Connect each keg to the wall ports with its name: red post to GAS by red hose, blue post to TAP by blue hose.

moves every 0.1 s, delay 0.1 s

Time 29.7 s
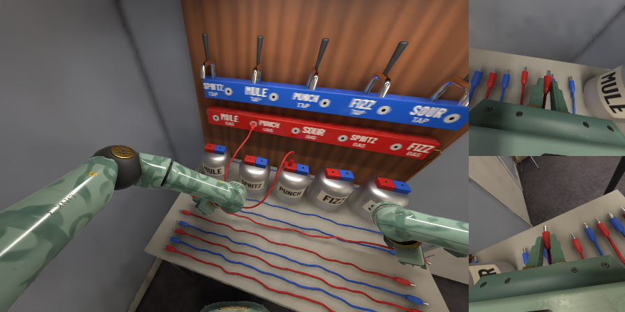C544 R636633282567571479455517412014e635553246 L462634333435565540547492588015e439559304

R489461513519516508500 L530459500505519492500
R488461513519516508500 L535459500505520492500
R488460513519517508500 L536459500505520492500
R488460513518517508500 L537459499505520491500
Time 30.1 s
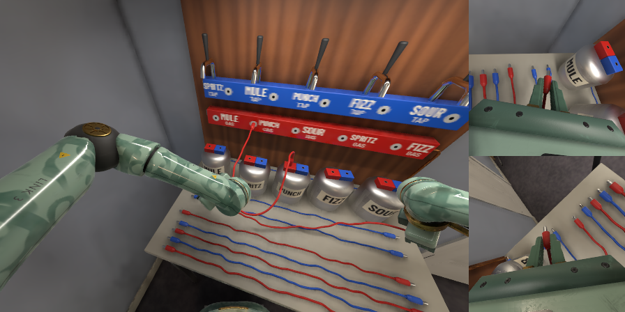C544 R632617287553583487433532433014e638543238 L475617333458568560568479571014e434547306

R488461514518516508500 L538460500505520491500
R488462515519516508500 L540461502505520491500
R490465516519516508500 L542464505505519491500
R491469518519516508500e501496488 L545467508505520491500
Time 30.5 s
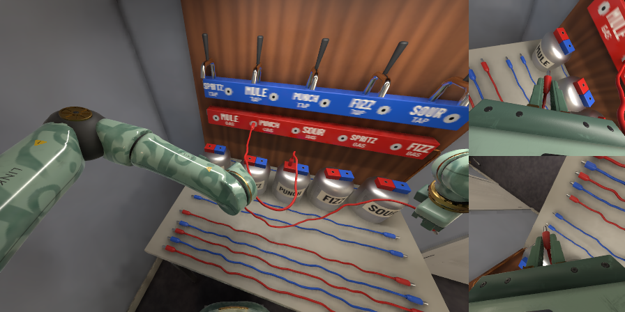C544 R627600294542591499416538461014e638537232 L491601334486567573581466548015e432540307

R493473519519516508500 L547470511505520491500
R495477521519517508500 L549473515505520491500
R497481522519517508500 L550477517505520491500
R498485525520516508500 L551481520504519491500
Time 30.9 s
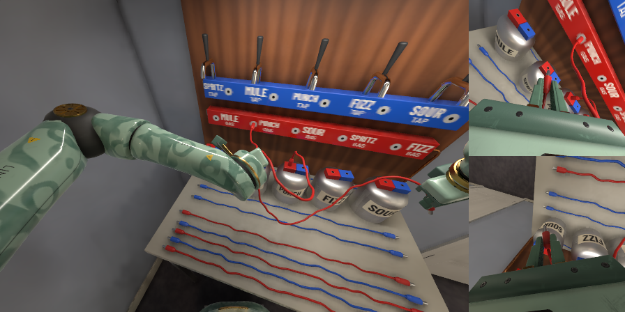C543 R625590302533593516406534493014e638535228 L511589339514562577586453522015e433539307

R500488526520516508500 L551483522504518491500
R501491527520516508500 L550485522504518491500
R502494528520516508500 L549488523505517491500
R504500530520515508500 L547494525504516492500
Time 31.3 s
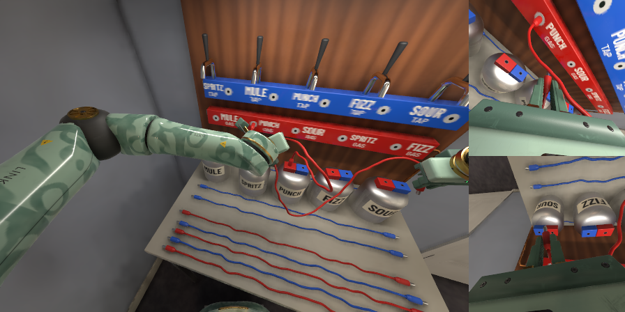C544 R625585313529589535405521524014e638535227 L532583348541555573582443497014e438540307

R508507533519515508500 L544501528503514494500
R512521534516512507500 L538508529503510495500
R514532531511509504500 L529513526502507496500
R511531523507505502500 L519513520501504497500
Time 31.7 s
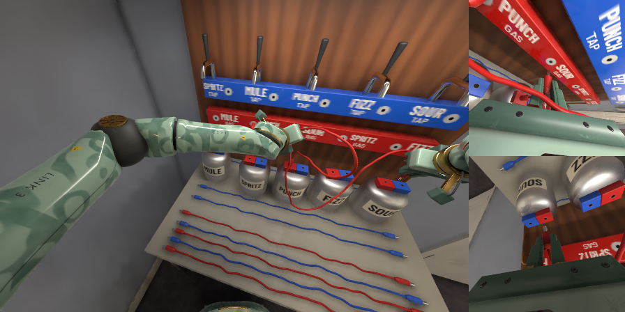C544 R629591327528582550411503545014e638537230 L549584360557548567575437481014e448544306

R507522514504502501500 L511510513500502498500
R504512506 L505506507500501499500
R502506502 L502503503
R501502501500500500500
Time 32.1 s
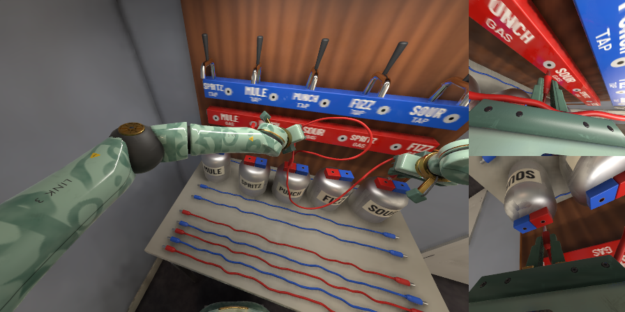C544 R632599332529580553412500548014e638539235 L554587365560546565573435478014e454547305

L500501500
hold
R499499499
hold
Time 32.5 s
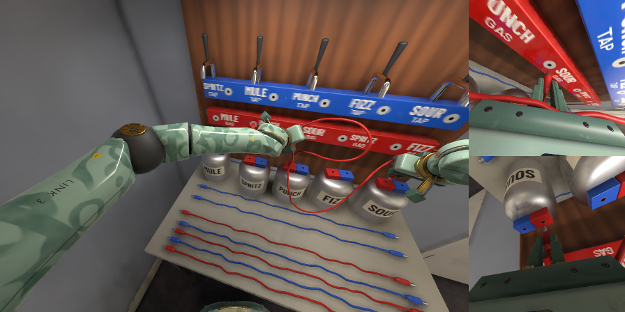C544 R632599333529580553412499548014e638539236 L554587365560546565573436478014e455547305

hold
hold
R501502500 L501500503
R503505500 L501500506
